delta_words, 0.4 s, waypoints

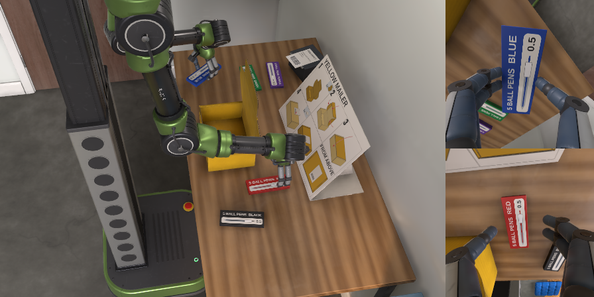R 192 1361 971, -1 100 0, 19 0 -98, 72, tips 0 -45 146, 12 44 147, -12 44 147. L -68 1339 1435, -2 100 0, -74 -2 67, 49, tips 0 32 145, 12 -33 147, -12 -33 146. Base. Camera 1445, 0 79 62, 100 0 0

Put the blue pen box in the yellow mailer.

R left 2 away 10 tipright 1 open 1t500499500i500499500m500499500 L right 20 up 20 near 80 tipnear 2 cw 42 tipright 1 close 15t500490498i500509499m500509498 B500500500
